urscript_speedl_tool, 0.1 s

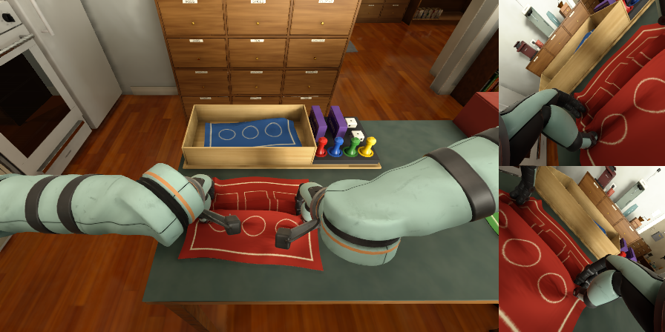R 104 392 220, 0 100 2, 0 -2 100, 0, tips 12 38 102, 20 45 104, 3 52 105. L -84 391 238, 0 100 2, 0 2 -100, 38, tips 13 -19 103, 18 -70 105, 3 -69 105. Base. Head 0 28. Camera 403, 0 74 67, 100 0 0

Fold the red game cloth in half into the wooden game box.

speedl(in_tool([0.000, 0.000, 0.000, 0.00, 0.00, 0.00]), a=5) # right
rq_move(255) # right
set_thumb([0.000, 0.000, 0.000]) # right
set_index([0.000, 0.000, 0.000]) # right
set_middle([0.000, 0.000, 0.000]) # right
speedl(in_tool([0.004, -0.001, -0.001, 0.00, 0.00, 0.00]), a=5) # left
rq_move(56) # left
set_thumb([0.005, 0.027, -0.004]) # left
set_index([0.000, 0.000, 0.000]) # left
set_middle([0.000, 0.000, 0.000]) # left
set_base([0.000, 0.000, 0.00])
set_head([0.00, 0.00])
